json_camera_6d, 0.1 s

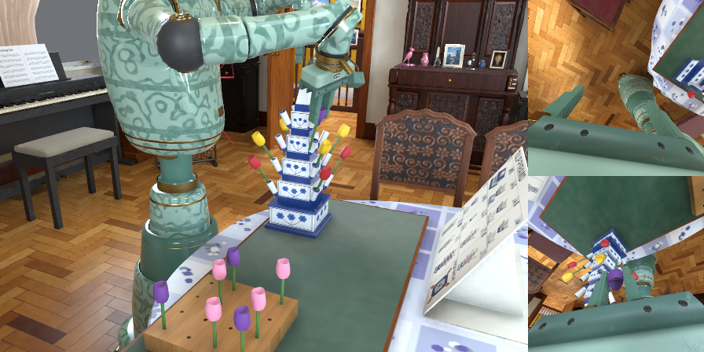R 119 -133 965, -9 74 67, -74 40 -54, 24. L 125 -409 1541, -1 94 35, -15 34 -93, 110. Base. Camera 568, 1 -94 -34
{"right": {"position": [0.119, -0.133, 0.965], "rotation": [0.663, 0.546, -0.513, -0.744, 0.400, -0.535], "gripper": 0.024}, "left": {"position": [0.125, -0.409, 1.541], "rotation": [0.989, 0.060, -0.135, -0.147, 0.340, -0.929], "gripper": 0.110}, "base": [0.000, 0.000, 0.000]}

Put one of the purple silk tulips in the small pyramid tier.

{"right": {"position": [0.140, -0.157, 0.991], "rotation": [0.720, 0.537, -0.439, -0.686, 0.459, -0.565], "gripper": 0.020}, "left": {"position": [0.125, -0.409, 1.541], "rotation": [0.989, 0.060, -0.135, -0.147, 0.339, -0.929], "gripper": 0.110}, "base": [0.000, 0.000, 0.000]}
